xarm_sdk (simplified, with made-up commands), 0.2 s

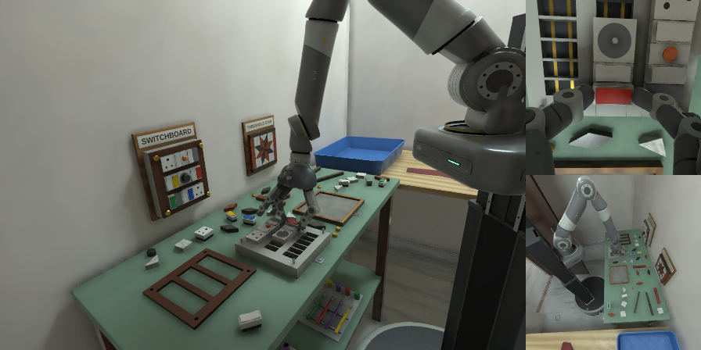R 467 -131 885, 16 14 -98, 78 -63 3, 39, tips 0 -33 176, 30 107 171, 0 30 178, -30 95 176. Base. Camera 532 602 1291, 2 -94 -33, -100 0 -8
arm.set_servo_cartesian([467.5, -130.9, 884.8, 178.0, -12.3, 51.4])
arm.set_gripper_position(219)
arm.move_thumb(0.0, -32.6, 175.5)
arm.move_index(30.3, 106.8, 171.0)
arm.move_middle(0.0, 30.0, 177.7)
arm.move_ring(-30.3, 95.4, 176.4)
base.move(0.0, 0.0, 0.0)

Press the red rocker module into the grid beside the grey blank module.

arm.set_servo_cartesian([468.0, -130.0, 878.8, 178.0, -12.4, 51.4])
arm.set_gripper_position(134)
arm.move_thumb(0.0, -20.3, 172.5)
arm.move_index(30.3, 107.3, 170.7)
arm.move_middle(0.0, 11.1, 172.5)
arm.move_ring(-30.3, 95.4, 176.0)
